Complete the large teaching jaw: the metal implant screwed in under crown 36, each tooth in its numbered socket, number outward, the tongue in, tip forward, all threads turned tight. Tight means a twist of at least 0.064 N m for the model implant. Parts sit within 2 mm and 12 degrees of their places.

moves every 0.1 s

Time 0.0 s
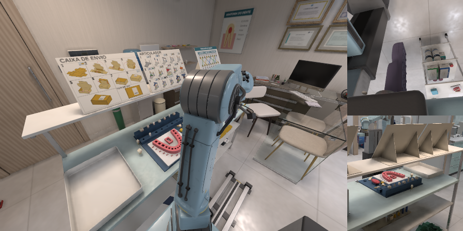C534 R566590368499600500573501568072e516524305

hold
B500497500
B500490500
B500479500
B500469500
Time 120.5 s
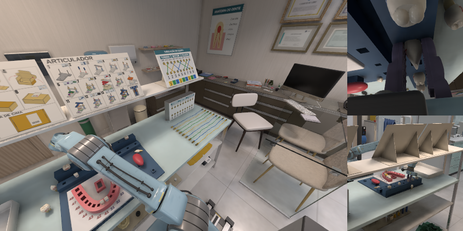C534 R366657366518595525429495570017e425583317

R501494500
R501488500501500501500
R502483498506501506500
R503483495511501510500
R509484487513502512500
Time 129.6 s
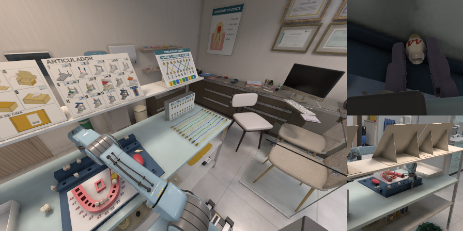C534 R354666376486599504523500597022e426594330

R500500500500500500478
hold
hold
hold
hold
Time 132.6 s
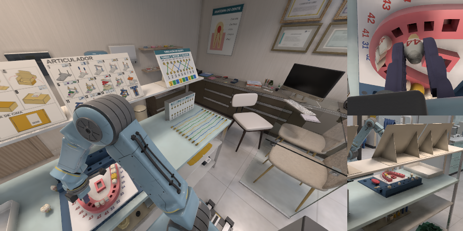C534 R403650303496599486406501535019e460538305

R500513499500499500500
hold
hold
hold
R500500501
hold
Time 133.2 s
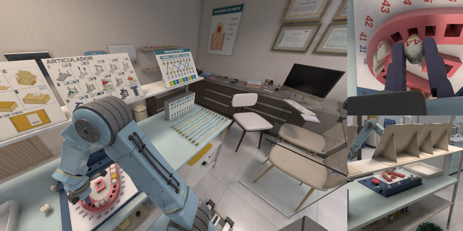C534 R402652303496599486406501534019e458540306

R501500501
hold
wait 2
R500501500
R500502500498500501500
R500503500
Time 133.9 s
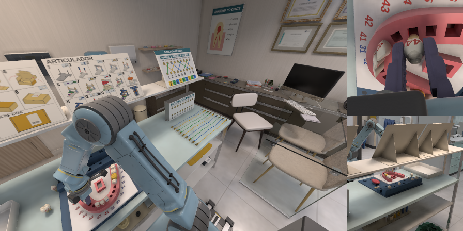C534 R403652303496599485406501534019e458540307

R501504500
R500505499
R500506500
R500506501
R500506500
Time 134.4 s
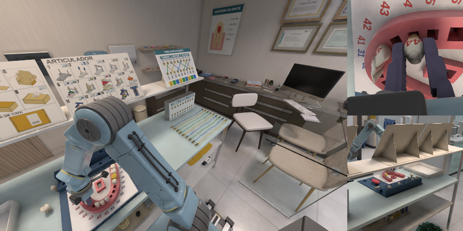C534 R403655303495599485406501534019e456541308

R500506500
R500506501
R501506501
R501506501
R500505501
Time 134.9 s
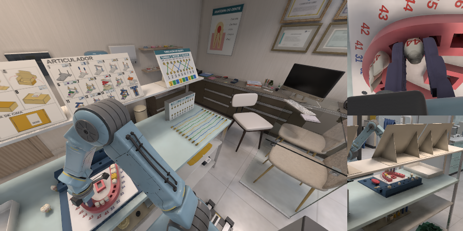C534 R403658302495599484406501534019e454543309

R500504501
R500503501
R500501500
hold
hold
R500501500500499500510
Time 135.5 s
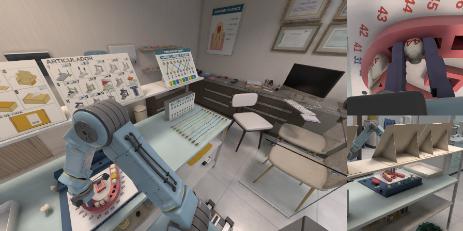C534 R402659302495599485406501534019e454543309

R500501500500499500504
hold
hold
hold
hold
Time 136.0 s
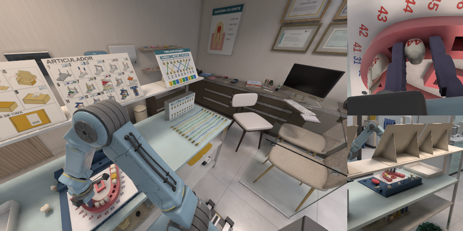C534 R403659302496599485406501533026e453544309

hold
hold
R500500500500500500503
hold
R501498500
R501492500
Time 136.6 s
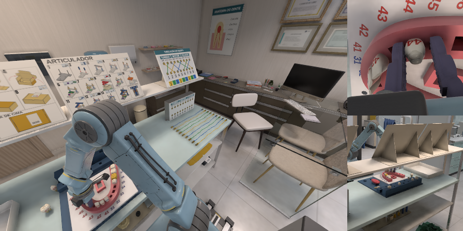C534 R403659302496599485406501533026e454543309

R502486503500502498500
R507483515502506495500
R513485529505510492504
R518491539507514489500
R521496545508517487506
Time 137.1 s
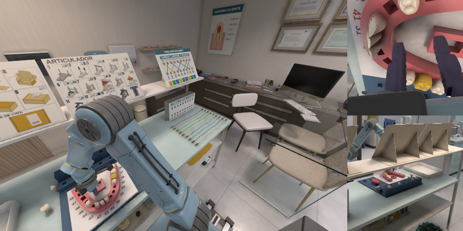C534 R408652314505599491412509547030e458540307

R522498548509517487500
R523499549510517487503
R522500549511518487500
R522500549512517488500
R523500548513517488500
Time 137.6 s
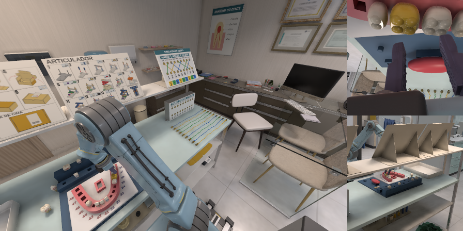C534 R420651340527596504436515575036e454543309

R523500548514517489505
R522500549515516489500
R522500548516515490500e481517504
R522501549517515490500
R521505546516514491504
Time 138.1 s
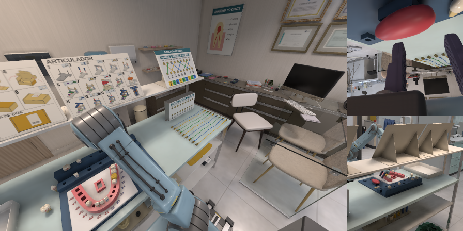C534 R432651366549586518464501593041e446551313

R518513539514511493500
R513519529511508495500
R507520517507505497500
R503517507
R501509501
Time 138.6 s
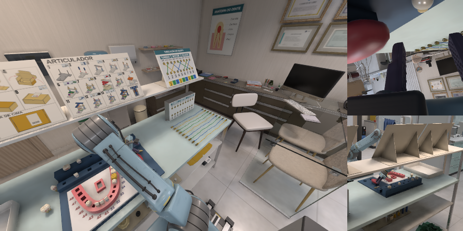C534 R438660380558578524477488597045e438562318

R500503500
hold
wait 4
R500500499
hold
hold
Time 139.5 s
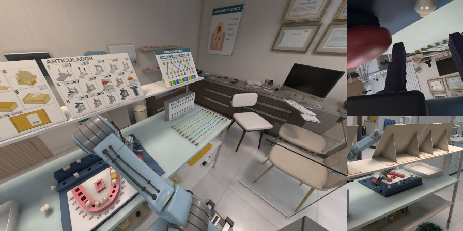C534 R438660380558578524477488596045e438563318

R500500500500500500496
R498502502
R497505504501500500490
R495509506
R494511506501500500494
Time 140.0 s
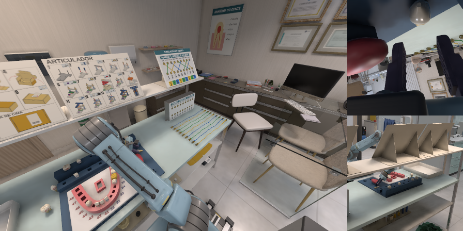C534 R437663381558578525477487596031e436565319

R495513506
R496514505
R498513504
R499510503500500500495
R500505502
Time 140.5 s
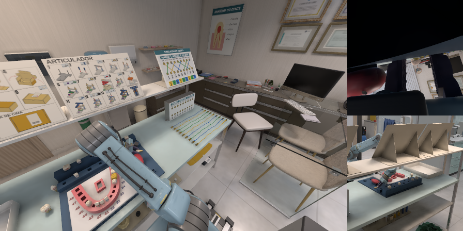C534 R435669384558577525477487596023e434571322

R500502502
hold
hold
R500500500500500500477
hold
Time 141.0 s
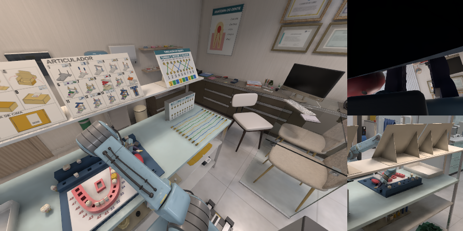C534 R435670384558578525477487596021e433571322

hold
hold
hold
hold
R500492500
R500483498501501501500
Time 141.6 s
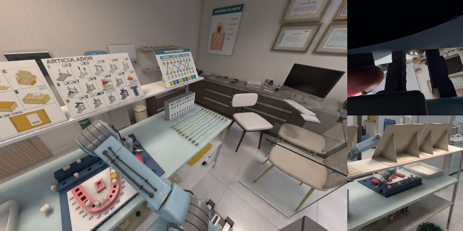C534 R435667384558578525477486596020e434571322

R498474493504503504500
R496469485507506508500
R493471471513510515500
R491478460518514521500
R489486455518517525500
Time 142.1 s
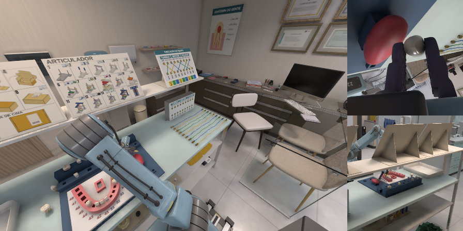C534 R432654370541584535502461592020e441554307

R489493455517518527500e511476449
R490497457515518527500
R490497458513517526500
R491497461511517525500
R491497461509516525500
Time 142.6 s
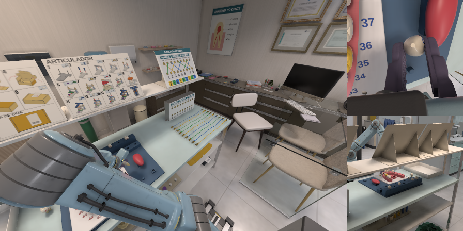C534 R427652347512587548552453572020e446545280

R491497462508515525500
R491497462508515525500
R490497461507515526500
R490497460506515528500
R491498462504513527500
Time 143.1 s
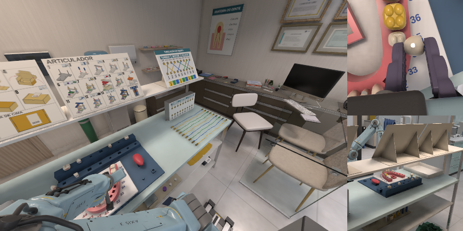C534 R422650325485579559586481547020e450548249

R492502468503511523500
R495505479501507516500
R497506488500504509500
hold
hold
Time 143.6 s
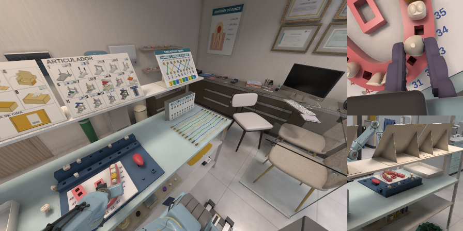C534 R420652317475574563593499538020e453553235

R500500500500500500500
R500500500
hold
hold
R501501500500499501500
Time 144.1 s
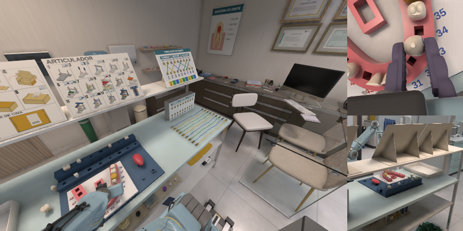C534 R420652317475574563593499537020e453554234

R501503499500498501500
R501505500
R500506500
R500506500
R500505500
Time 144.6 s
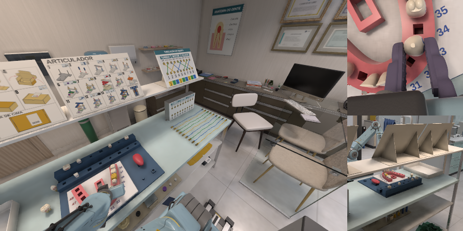C534 R420655317473574562592500539020e451555235

R500505500
R500506500
R500506500
R499506499
R500500500
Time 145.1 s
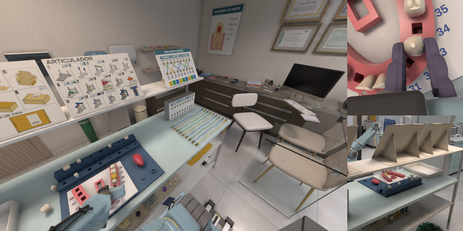C534 R420657317474573563592500539020e449557234

hold
hold
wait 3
R500502500
R500503500499500499500
R500506500
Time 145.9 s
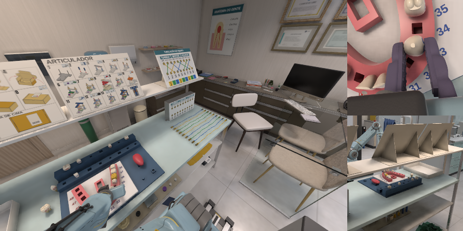C534 R420656317474574562592500539020e449556236

R500508500
R500500500500500500500
hold
hold
hold
hold
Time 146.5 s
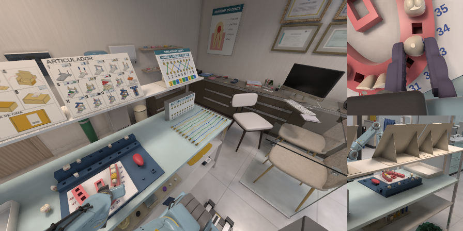C534 R420656317474574562592500539020e450556236

R500502500
R500504500
hold
hold
hold
